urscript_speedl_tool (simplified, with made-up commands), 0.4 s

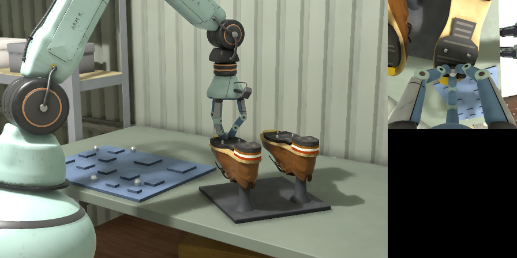R 77 342 1429, 0 100 0, -100 0 -4, 15, tips 0 -15 147, 14 8 147, -14 8 147. Base. Camera 1295, 0 23 97, 100 1 0

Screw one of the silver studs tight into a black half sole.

speedl(in_tool([0.000, 0.000, 0.001, 0.00, 0.00, 1.91]), a=5)
rq_move(255)
set_thumb([0.000, 0.027, -0.012])
set_index([-0.032, -0.017, -0.021])
set_middle([0.028, -0.019, -0.018])
set_base([0.000, 0.000, 0.000])
